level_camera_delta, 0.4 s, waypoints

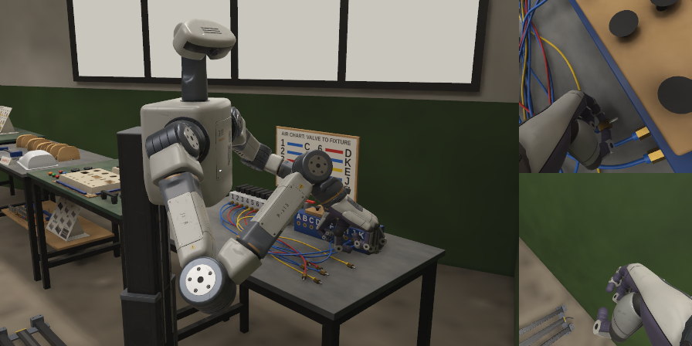R 215 411 979, 0 100 0, 98 0 -20, 16, tips 17 25 106, 17 69 108, 6 44 74, -10 41 66, -22 40 60. L 304 688 1770, 42 86 -29, 62 -50 -60, 1, tips 17 -35 106, 19 -58 106, 7 -45 63, -10 -43 56, -22 -42 51. Base. Camera 728, 0 22 97, 100 0 0

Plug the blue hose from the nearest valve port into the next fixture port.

R501501499500500500501t500498500i500501500m500500499r500500499l500500500 L517511517499501502499t504475482i505523484m500501500r500500500l500500500 B500500500
